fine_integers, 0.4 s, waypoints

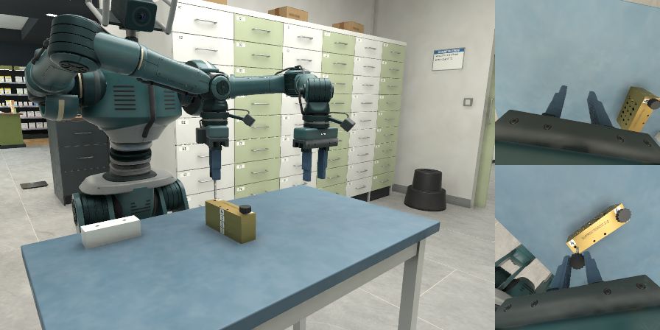R 360 71 136, 0 -1 -100, 92 -38 1, 25. L 503 277 130, 0 0 -100, -7 -100 0, 40. Base. Camera 1056 -373 320, -77 61 -19, 62 79 0
35964,7135,13630,26000,17426,-30,2458,50316,27679,13009,-31381,1175,-30,3967,0,0,0

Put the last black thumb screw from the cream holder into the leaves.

35552,7301,12463,26003,17440,-35,1480,50299,27686,13015,-31382,1175,-32,3967,10,18,4
